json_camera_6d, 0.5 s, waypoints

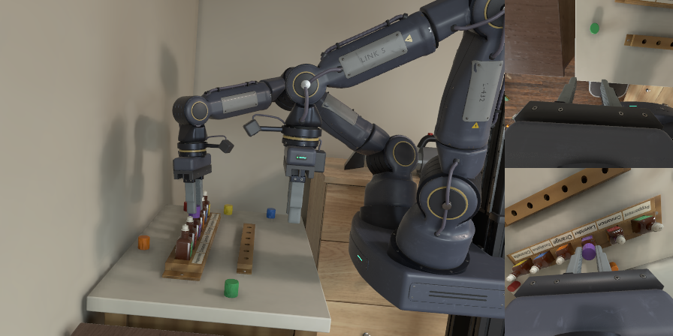R -135 91 1081, 2 99 14, -29 14 -95, 24. L 73 78 821, -8 98 17, 3 -17 98, 46. Base. Camera 383, 8 -98 -17
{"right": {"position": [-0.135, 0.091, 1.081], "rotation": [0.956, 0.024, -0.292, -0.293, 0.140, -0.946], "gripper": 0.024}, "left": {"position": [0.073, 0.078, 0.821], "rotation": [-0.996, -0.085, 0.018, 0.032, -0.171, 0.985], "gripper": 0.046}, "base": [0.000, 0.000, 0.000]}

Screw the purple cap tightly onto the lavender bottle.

{"right": {"position": [-0.135, 0.092, 1.082], "rotation": [0.065, 0.076, -0.995, -0.995, -0.073, -0.071], "gripper": 0.015}, "left": {"position": [0.073, 0.078, 0.821], "rotation": [-0.996, -0.085, 0.009, 0.024, -0.172, 0.985], "gripper": 0.046}, "base": [0.000, 0.000, 0.000]}
